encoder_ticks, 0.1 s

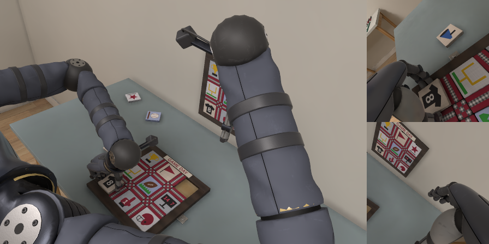R joints 118 71 -74 117 -89 98 -135, 437 -313 377, 0 0 -100, 100 0 0, 96, tips 15 -12 123, 21 106 124, 4 106 125, -13 107 122, -28 104 102. L joints 82 -2 -103 105 90 -115 -165, 335 5 31, -3 1 -100, -8 -100 0, 53, tips 15 -11 124, 24 -78 126, 6 -78 126, -10 -41 60, -22 -40 55. Torso joints 634. Camera 9 -491 721, 63 47 -62, 64 -77 7
3395,2861,1207,3382,1037,3166,517,96,15,-12,123,21,106,124,4,106,125,-13,107,122,-28,104,102,2987,2028,871,3242,3072,739,169,53,15,-11,124,24,-78,126,6,-78,126,-10,-41,60,-22,-40,55,634

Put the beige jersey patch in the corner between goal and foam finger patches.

3395,2861,1207,3382,1037,3166,517,96,15,-12,123,21,106,124,4,106,125,-13,107,122,-28,104,102,2986,2028,873,3241,3073,740,166,38,15,-12,124,24,-77,126,6,-77,126,-10,-41,60,-21,-40,55,634
